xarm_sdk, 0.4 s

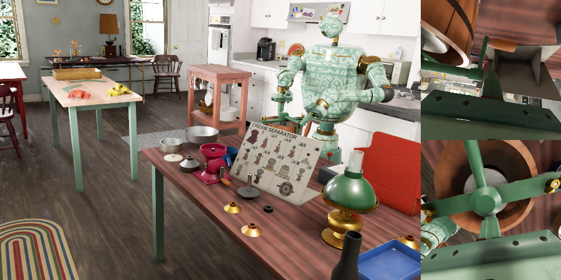R 583 -14 229, 0 -1 -100, 91 -41 1, 0. L 663 172 228, 70 -31 -65, 41 91 1, 0. Base. Camera 2228 1016 709, -69 -65 -32, -70 72 4
right.set_servo_cartesian([583.0, -14.1, 229.4, 179.7, 0.3, 66.0])
right.set_gripper_position(0)
left.set_servo_cartesian([663.2, 171.5, 228.4, 179.1, 49.5, 155.1])
left.set_gripper_position(0)
base.move(0.0, 0.0, 0.0)

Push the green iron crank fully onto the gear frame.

right.set_servo_cartesian([585.9, -7.0, 229.9, 179.7, 0.3, 66.0])
left.set_servo_cartesian([654.6, 153.1, 228.8, 179.1, 49.5, 155.1])
base.move(-0.1, 0.0, 0.0)
